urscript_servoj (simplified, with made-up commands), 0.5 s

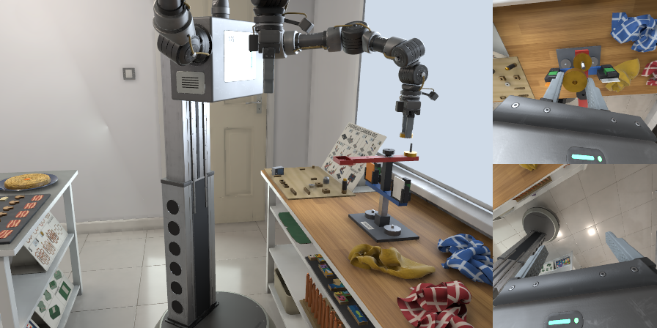R joints -28 138 27 110 -64 34 113, 460 -422 557, 0 0 -100, 48 -88 0, 110. L joints 98 14 -121 50 -72 24 -29, 671 263 355, 0 0 -100, 39 -92 0, 42. Torso joints 930. Base. Camera 905 -1287 629, -49 84 -26, 86 50 0
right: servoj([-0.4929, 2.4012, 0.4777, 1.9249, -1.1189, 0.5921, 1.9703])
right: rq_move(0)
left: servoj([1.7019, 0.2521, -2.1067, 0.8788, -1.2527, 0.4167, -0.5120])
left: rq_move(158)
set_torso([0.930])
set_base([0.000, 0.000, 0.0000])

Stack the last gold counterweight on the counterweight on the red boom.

right: servoj([-0.4909, 2.4004, 0.4766, 1.9236, -1.1201, 0.5940, 1.9676])
left: servoj([1.6958, 0.2360, -2.1200, 0.8540, -1.2461, 0.4290, -0.5178])
left: rq_move(181)
set_base([0.000, 0.000, -0.0001])
